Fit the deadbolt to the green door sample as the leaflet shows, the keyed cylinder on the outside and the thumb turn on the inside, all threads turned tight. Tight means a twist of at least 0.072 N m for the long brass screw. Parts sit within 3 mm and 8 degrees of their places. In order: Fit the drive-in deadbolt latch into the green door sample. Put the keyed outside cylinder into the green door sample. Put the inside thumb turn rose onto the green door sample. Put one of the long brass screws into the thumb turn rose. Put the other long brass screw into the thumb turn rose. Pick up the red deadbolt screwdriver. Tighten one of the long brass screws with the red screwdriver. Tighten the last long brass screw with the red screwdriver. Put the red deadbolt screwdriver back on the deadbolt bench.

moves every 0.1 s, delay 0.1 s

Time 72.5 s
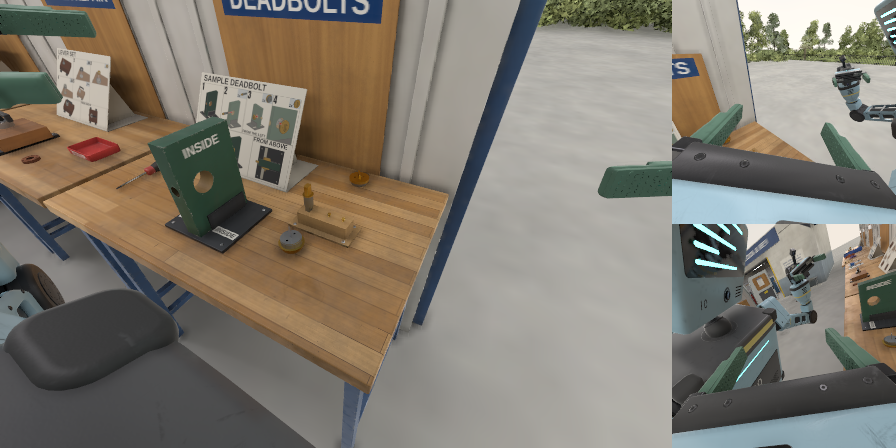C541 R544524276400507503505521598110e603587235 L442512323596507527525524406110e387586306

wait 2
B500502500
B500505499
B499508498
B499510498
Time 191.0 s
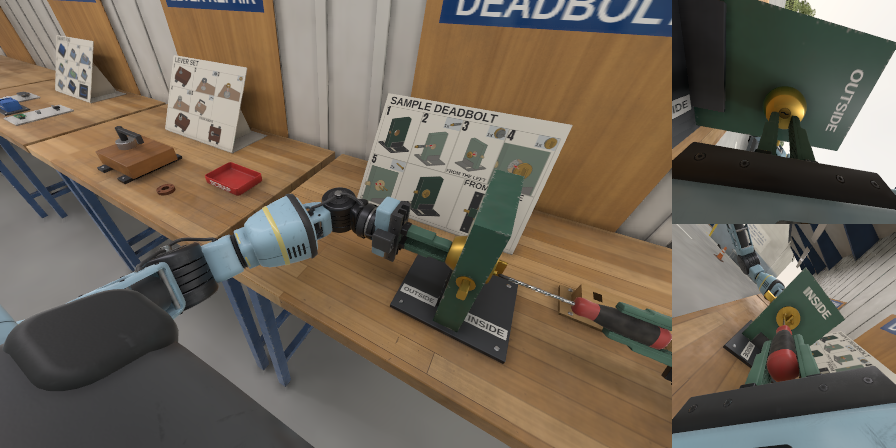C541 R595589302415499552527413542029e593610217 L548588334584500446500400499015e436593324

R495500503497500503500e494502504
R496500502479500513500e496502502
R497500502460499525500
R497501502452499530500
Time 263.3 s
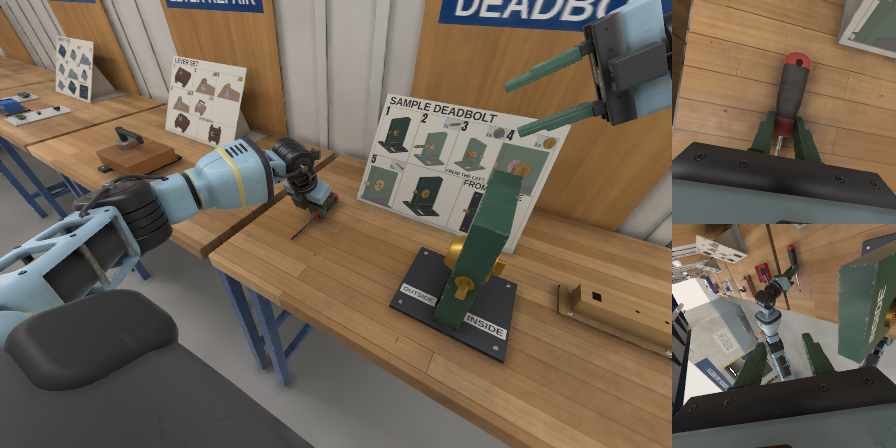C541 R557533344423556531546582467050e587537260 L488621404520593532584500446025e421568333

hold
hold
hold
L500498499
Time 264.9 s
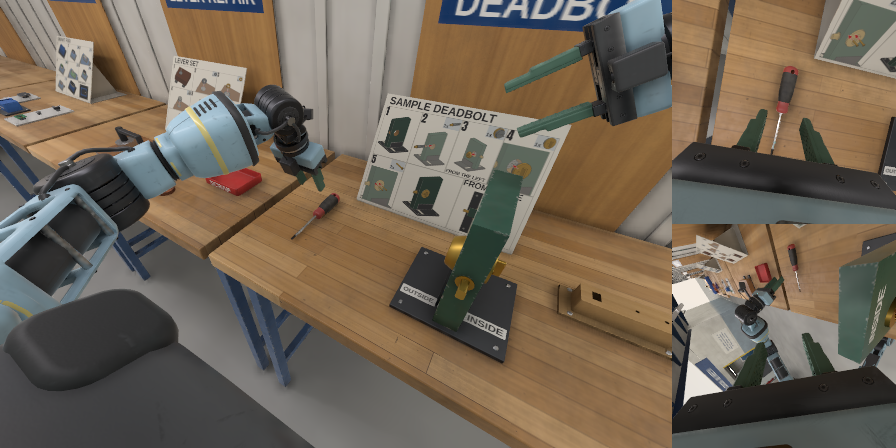C541 R557533344423556531546582467050e587537260 L485595399520593532584500446046e415559333

hold
hold
hold
hold
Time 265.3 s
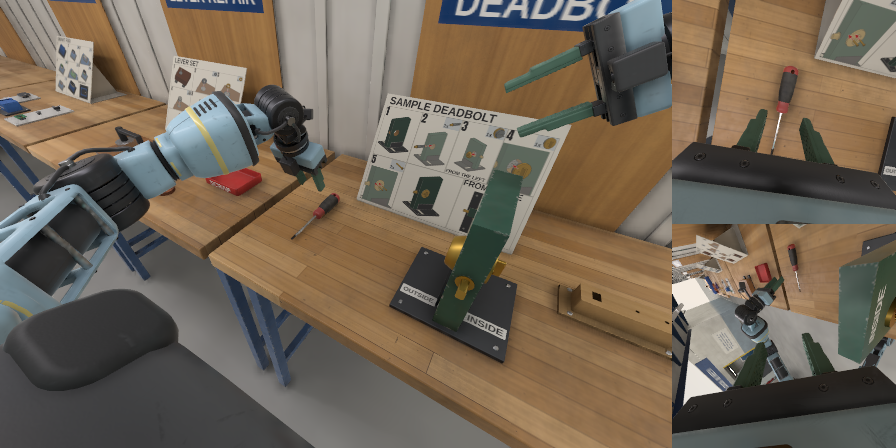C541 R557533344423556531546582467050e587537260 L485595399520593532584500446046e415559333

hold
hold
hold
hold
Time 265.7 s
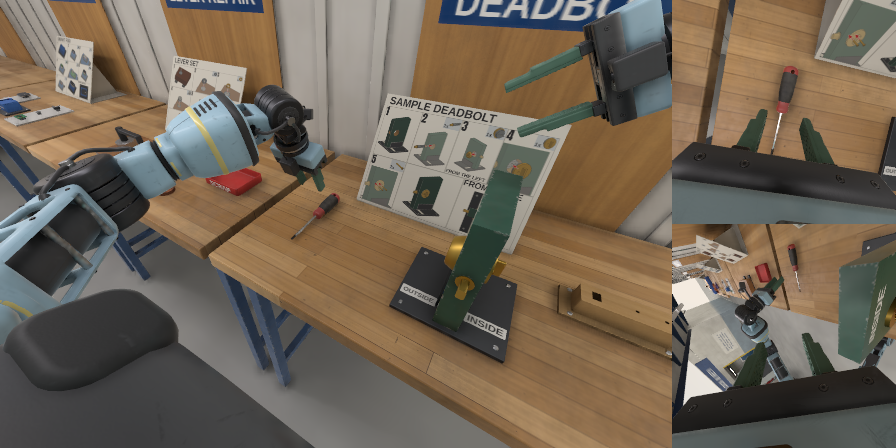C541 R557532344423556531546582467050e587537260 L485595399520593532584500446046e415559333

done
